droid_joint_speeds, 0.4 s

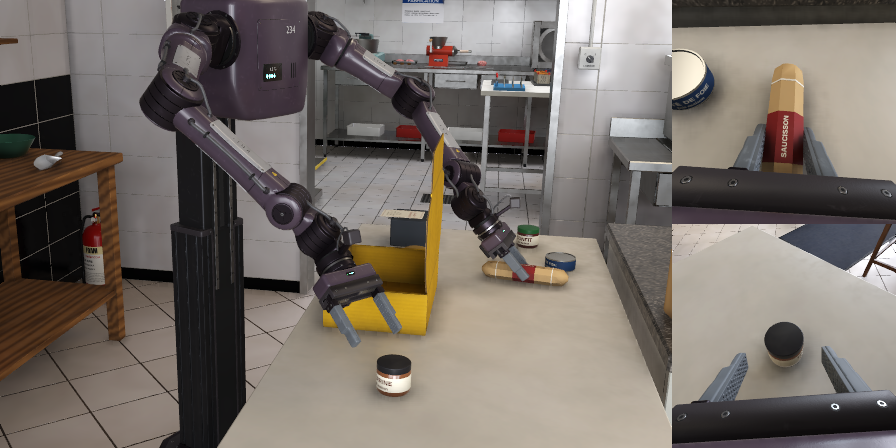R joints 64 54 -106 75 -5 -32 -67, 652 -404 88, 73 -23 -64, -30 -95 0, 83. L joints 56 30 -94 58 -14 -35 -70, 679 233 23, 67 14 -73, 21 -98 0, 39. Torso joints 897. Base. Camera 1293 -1480 627, -54 80 -27, 83 56 1

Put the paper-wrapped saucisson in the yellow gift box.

[0.00, 0.00, 0.00, 0.00, 0.00, 0.00, 0.00, 0.25, 0.02, 0.03, 0.02, 0.07, -0.04, -0.04, 0.01, 0.69, 0.000, 0.000, 0.000, 0.000]
